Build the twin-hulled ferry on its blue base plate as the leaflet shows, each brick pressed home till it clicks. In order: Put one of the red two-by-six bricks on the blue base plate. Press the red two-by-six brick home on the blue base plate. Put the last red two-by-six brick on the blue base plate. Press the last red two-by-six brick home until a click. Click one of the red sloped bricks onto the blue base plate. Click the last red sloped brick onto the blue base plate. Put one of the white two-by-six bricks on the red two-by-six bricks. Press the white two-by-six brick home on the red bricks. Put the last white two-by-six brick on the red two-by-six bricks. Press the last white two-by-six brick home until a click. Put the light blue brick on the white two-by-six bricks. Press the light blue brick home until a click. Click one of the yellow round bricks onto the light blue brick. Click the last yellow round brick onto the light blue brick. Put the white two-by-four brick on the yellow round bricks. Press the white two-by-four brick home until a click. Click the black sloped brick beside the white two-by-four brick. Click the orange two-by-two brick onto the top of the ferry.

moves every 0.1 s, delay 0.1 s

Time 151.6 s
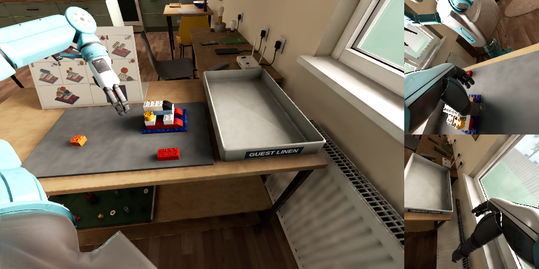C546 R575523281500600500557500582096t515488623i521606624m504606625e610499211 L435581354501600500430501571054t515488624i521419625m504419625e398535311

L459516483499476501500
L460516484499476501500e484543466
L460515484499477501500e486528467
L460514484499478501500e486516465
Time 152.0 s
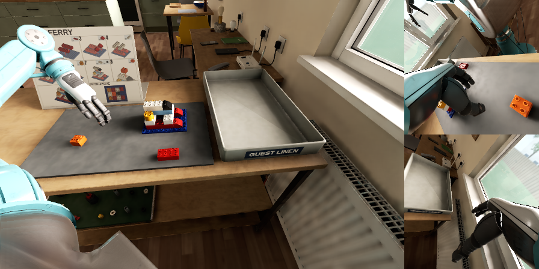C546 R575523281500600500557500582096t515488623i521606624m504606625e610499211 L418588347501600500409501542054t515488624i521419625m504418625e388556296

L465513486500481501500e487507468
L472512489500484501500e489500473
L480510492500488501500e493501481
L486509495500492501500
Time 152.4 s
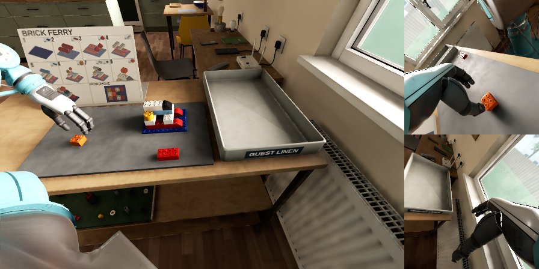C546 R575522281500600500557500582096t515488623i521606624m504606625e610499211 L404593342500600500401500516054t515488624i521419625m504418625e383561283

L493506498
L498502499500499500500
hold
L500500500
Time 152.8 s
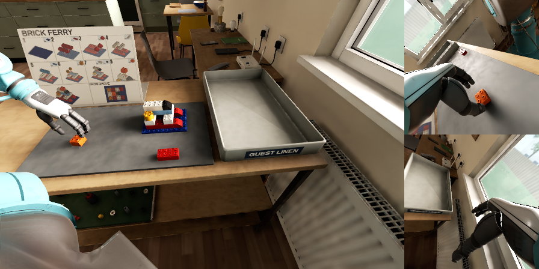C546 R575522281500600500557500582096t515488623i521606624m504606625e609499211 L401595341500600500401500511054t515488624i521419625m504418625e382562279

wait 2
L501505499t500493500i500505500m500505500
L501510498
L500513498i500505500m500505500
L500514499500499500500t500496500i500505500m500505500
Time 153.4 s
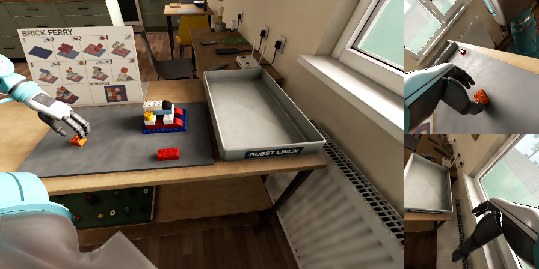C546 R575522281500600500557500582096t515488623i521606624m504606625e609499211 L401597340500600500401500511046t515484624i521422625m504422625e382563279

L500512499t500497500i500504500m500505500
L500507500t500497500i500504500m500505500
L500503500t500496500i500504500m500505500
L500501500t500496500i500504500m500505500
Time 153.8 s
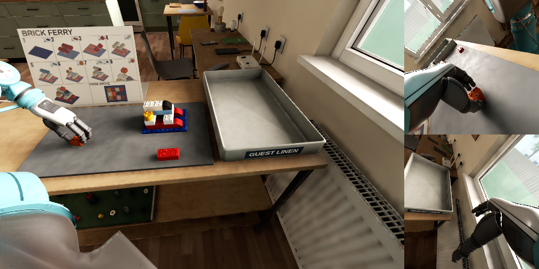C546 R575522281500600500557500582096t515488623i521606624m504606625e609499211 L401602340500600500401500510037t515480624i521427625m504428625e382564278

Lt500496500i500504500m500505500
Lt500496500i500504500m500505500
Lt500501500i500504500m501500500
Lt500499500i501500500m500501500
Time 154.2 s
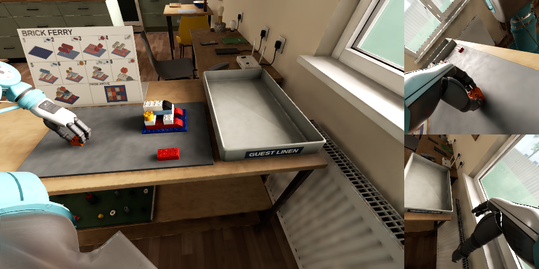C546 R575522281500600500557500582096t515488623i521606624m504606625e609499211 L401602340500600500401500510029t516476625i521432625m504433626e382564277

Lt500490498i500504499m500504499
Lt501480495i499509497m500507497
Lt502475493i499514496m500509497
Lt502477493
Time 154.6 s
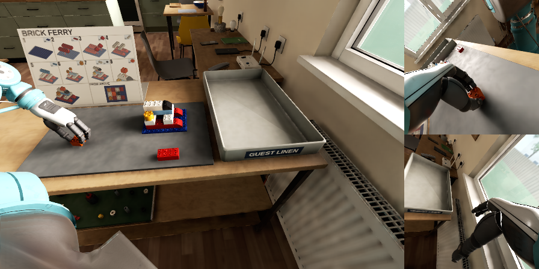C546 R575522281500600500557500582096t515488623i521606624m504606625e609499211 L401602340500600500401500510027t516475624i521433625m504433626e382564277

Lt502477493i500514496m500509497
hold
L500498500
L501488501
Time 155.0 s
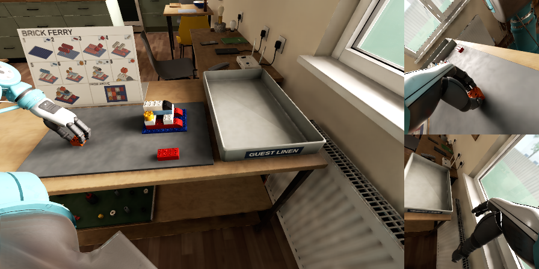C546 R575522281500600500557500582096t515488623i521606624m504606625e609499211 L401602340500600500401500510026t516474624i521433625m504433626e382564277

L504477502
L518471508500499500500
L533471514500498500500e502488516
L544472519500497500500e503483521
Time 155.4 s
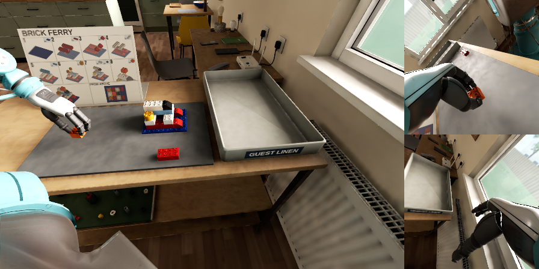C546 R575522281500600500557500582096t515488623i521606624m504606625e610499211 L404594341500600500400500510026t516474624i521433625m504433626e382562280

L550473521499497499500
L552474522500497499500
L553474522500496499500
L553475522500496499500
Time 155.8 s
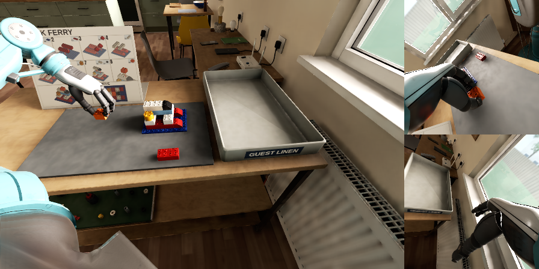C546 R575523281500600500557500582096t515488623i521606624m504606625e609499211 L428581351500600500400500505026t516474624i521433625m504433626e385555290

L553477522500497499500
L553485523501497499500
L552495523501496499500
L546505520501496499500
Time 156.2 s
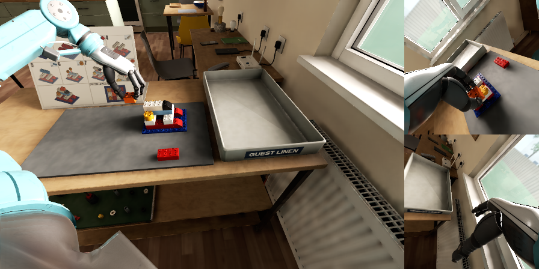C546 R575523281500600500557500582096t515488623i521606624m504606625e609499211 L451572361500600499400500500026t516474624i521433625m504433626e392544304

L537510516
L523513511500498499500
L512513506
L505510503
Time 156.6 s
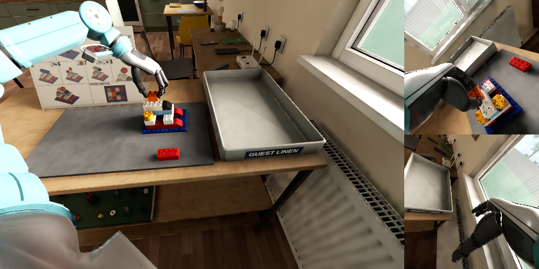C546 R575523281500600500557500582096t515488623i521606624m504606625e609499211 L464577366501600499400501496026t516474624i521433625m504433626e399536312

L502506501501500500500
hold
hold
hold
L500500501
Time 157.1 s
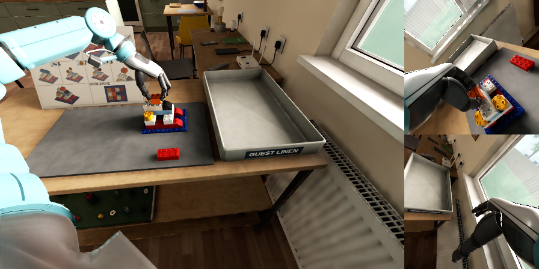C546 R575523281500600500557500582096t515488623i521606624m504606625e609499211 L465579367501600500400501496026t516474624i521433625m504433626e399536312

hold
hold
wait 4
L500502499
L501503499
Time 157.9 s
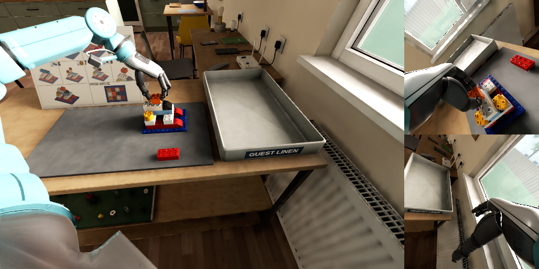C546 R575523281500600500557500582096t515488623i521606624m504606625e610499211 L465579367501600500400501496026t516474624i521433625m504433626e400536312

L501504500
L500503500
L500503500
L500504500
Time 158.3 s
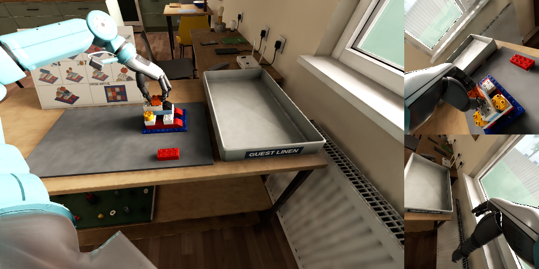C546 R575523281500600500557500582096t515488623i521606624m504606625e609499211 L466580367501600500400501496026t516474624i521433625m504433626e399536312

L499506500
L499509500
L498511500
L498511500
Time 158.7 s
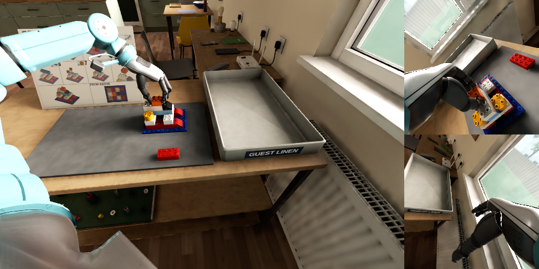C546 R575523281500600500557500582096t515488623i521606624m504606625e609499211 L466582367501600500400501496026t516474624i521433625m504434625e399537312

hold
hold
L499510500
hold
hold
L499510500
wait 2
L499506500t501488497i500507498m500504499
L499502500t500499500i500500501m500501500
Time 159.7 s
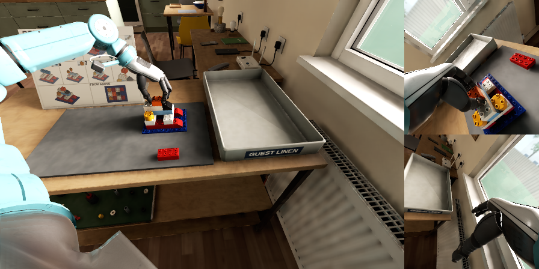C546 R575523281500600500557500582096t515488623i521606624m504606625e610499211 L466582367501600501400501496026t516474624i521434625m504434625e399537313

L499501500t500501500i500499500m500499500
L499500500t500501500i500498500m500498500
L500498500t500502500m500498500
L500495500t500503500i500498500m500498500
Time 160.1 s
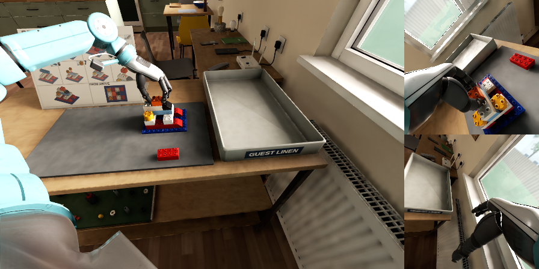C546 R575522281500600500557500582096t515488623i521606624m504606625e609499211 L466581367501600500400501496030t516477624i521431625m503432625e399537312

L499487499t500508500i500492500m500491500
L495479497t500513500i500486500m500486500
L485475489t500516500i500482500m501482500
L474474481
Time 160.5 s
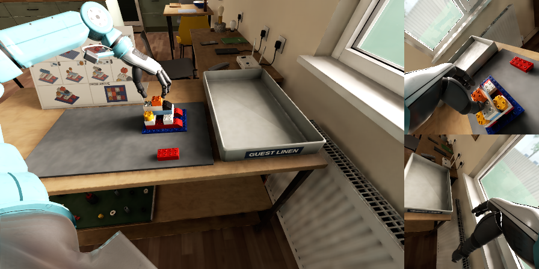C546 R575522281500600500557500582096t515488623i521606624m504606625e609499211 L464575366501600500400501496051t516486624i522420625m503421626e399536312

L467475475
L465476474
L468480476
L473484480e490510488
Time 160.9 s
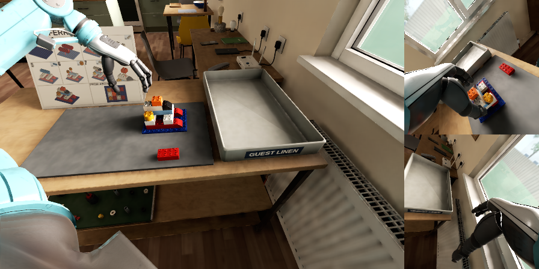C546 R575522281500600500557500582096t515488623i521606624m504606625e610499211 L450564356501600501400501496069t516495624i522411625m504411625e392543304

L480488485
L486491489
L492495494500500501500
hold
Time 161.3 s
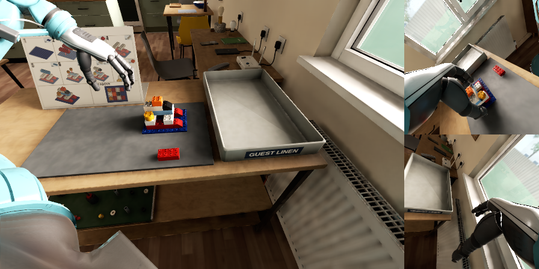C546 R575523281500600500557500582096t515488623i521606624m504606625e610499211 L442559350501600500400501496070t516495624i522411625m504411625e389547299

hold
hold
hold
hold
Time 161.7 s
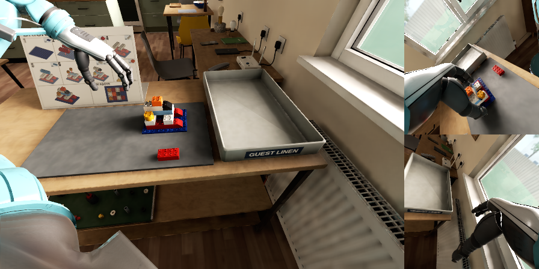C546 R575523281500600500557500582096t515488623i521606624m504606625e610499211 L442559350500600500400500496070t516495624i522411625m504411625e389548299

hold
hold
hold
hold
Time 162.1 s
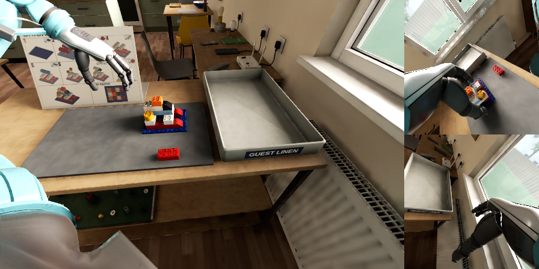C546 R575523281500600500557500582096t515488623i521606624m504606625e610499211 L442559350500600500400500496070t516495624i522411625m504411625e389548299

done
